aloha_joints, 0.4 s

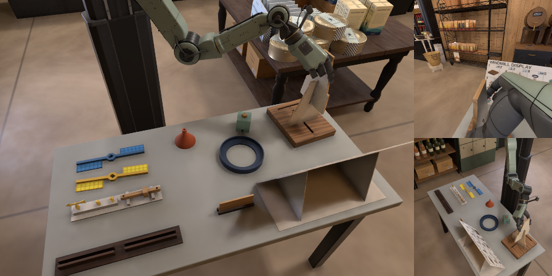R joints -52 25 96 -19 -75 71, 541 537 283, 9 57 -82, 99 -16 0, 55, tips 22 5 149, 19 105 150, 8 54 76, -13 51 67. Torso joints 715. Camera 1079 -274 876, -58 35 -74, 51 86 0
[-0.916, 0.435, 1.676, -0.331, -1.312, 1.238, 0.48, 0.022, 0.005, 0.149, 0.019, 0.105, 0.150, 0.008, 0.054, 0.076, -0.013, 0.051, 0.067, 0.715]

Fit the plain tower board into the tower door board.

[-0.915, 0.433, 1.672, -0.330, -1.309, 1.240, 0.50, 0.022, 0.004, 0.149, 0.019, 0.106, 0.150, 0.008, 0.053, 0.076, -0.013, 0.051, 0.068, 0.714]
